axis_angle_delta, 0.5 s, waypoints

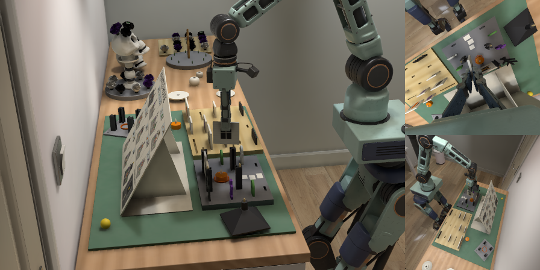R 469 87 195, 1 -1 -100, 22 98 -1, 4. Base. Camera 637 1653 918, -6 -90 -43, -100 8 -4

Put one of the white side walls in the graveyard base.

position: 1.7 8.2 -1.8; rotation: 0.02 -0.03 1.00 13.7; gripper: 0.0
base: 0.0 0.0 0.0
